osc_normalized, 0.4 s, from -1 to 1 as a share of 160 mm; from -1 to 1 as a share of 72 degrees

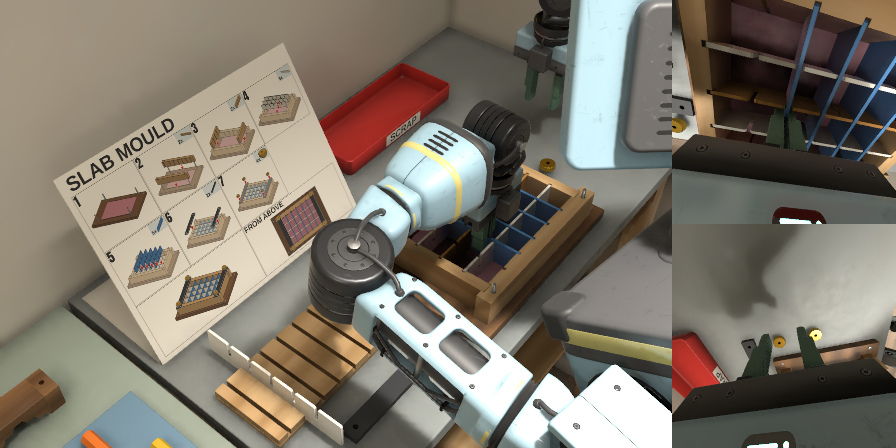R 587 -320 99, -1 1 -100, -99 -14 0, 36. L 453 -21 52, 0 -1 -100, 14 -99 0, 3. Base. Camera -92 717 971, 55 -46 -70, -66 -75 -2

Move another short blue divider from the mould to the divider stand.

[0.000, 0.000, 0.000, 0.000, 0.000, 0.000, 0.35, -0.001, 0.002, 0.213, 0.000, 0.000, 0.000, 0.99, 0.000, 0.000, 0.000]
